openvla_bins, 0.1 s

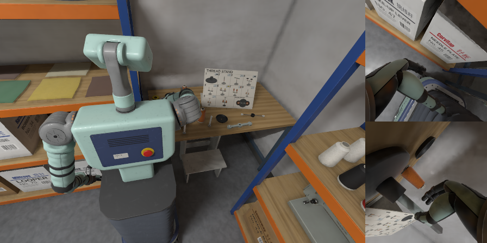R -37 -186 1306, 97 -11 22, -23 -72 66, 29, tips 12 17 105, 17 59 105, 3 59 105. L -532 397 1194, 84 16 52, 54 -33 -78, 81, tips 13 10 103, 18 -89 104, 3 -89 105. Base. Camera 1657, 6 -71 -70

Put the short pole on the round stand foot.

121 123 132 126 122 136 141 128 124 128 128 133 128 128 133 128 128 128 128 128 128 128 255 128 128 128 128 128 128 128 128 128 128 128 128
